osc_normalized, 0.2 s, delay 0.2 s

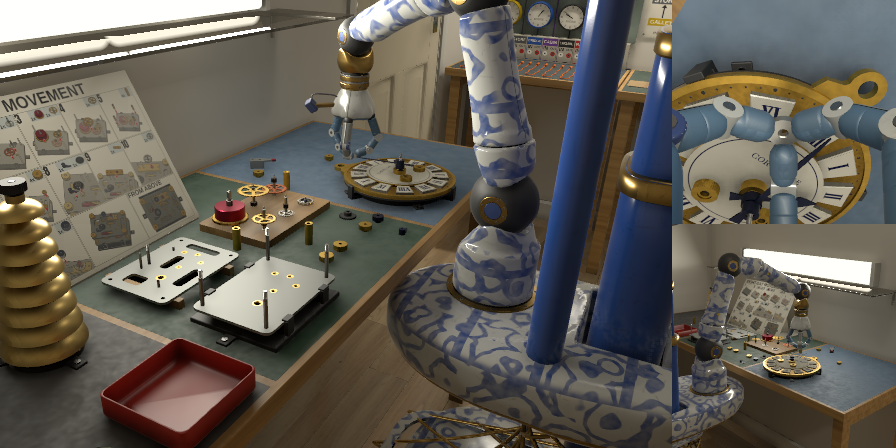R 425 -160 848, 1 -1 -100, 20 -98 1, 14, tips 0 -15 132, 13 7 132, -14 7 132. Base. Camera -140 982 1269, 42 -81 -41, -88 -47 2

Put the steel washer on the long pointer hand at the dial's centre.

[-0.192, -0.092, 0.033, 0.002, -0.005, -0.066, 1.00, 0.000, 0.000, 0.000, 0.000, 0.000, 0.000, 0.000, 0.000, 0.000, 0.000, 0.000, 0.000]
